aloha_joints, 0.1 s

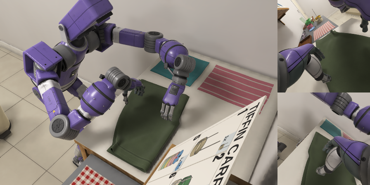R joints 103 33 -48 114 92 -88 -14, 452 -21 893, 0 0 -100, 4 100 0, 63, tips 15 8 124, 21 86 125, 4 86 125, -12 86 122. L joints 127 15 -76 53 109 -77 -48, 642 -6 894, 0 0 -100, -9 100 0, 64, tips 15 -7 125, 21 -86 125, 4 -86 125, -13 -86 122. Torso joints 257. Base. Camera 998 -720 1744, -43 59 -68, 83 56 -3
[2.219, 0.263, -1.321, 0.924, 1.900, -1.335, -0.838, 0.66, 0.015, -0.007, 0.125, 0.021, -0.086, 0.125, 0.004, -0.086, 0.125, -0.013, -0.086, 0.122, 1.803, 0.578, -0.838, 1.981, 1.600, -1.529, -0.246, 0.66, 0.015, 0.008, 0.124, 0.021, 0.086, 0.125, 0.004, 0.086, 0.125, -0.012, 0.086, 0.122, 0.257, 0.000, 0.000, 0.000]

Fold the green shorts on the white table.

[2.201, 0.232, -1.313, 0.868, 1.906, -1.357, -0.918, 0.67, 0.015, -0.007, 0.125, 0.021, -0.086, 0.125, 0.004, -0.086, 0.125, -0.012, -0.086, 0.122, 1.785, 0.564, -0.847, 1.959, 1.619, -1.534, -0.332, 0.67, 0.015, 0.007, 0.124, 0.021, 0.086, 0.125, 0.004, 0.087, 0.125, -0.012, 0.087, 0.122, 0.257, 0.000, 0.000, 0.000]
